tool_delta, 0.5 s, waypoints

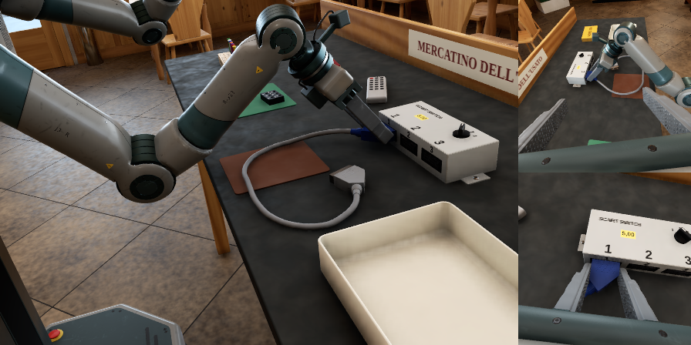R 166 354 778, 60 79 16, 27 0 -96, 46. L -50 102 1042, 38 56 -73, -88 -3 -48, 128. Camera 388, -6 47 88, 99 14 0

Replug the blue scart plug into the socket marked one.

R501499502501502499490 L499497501500500500500
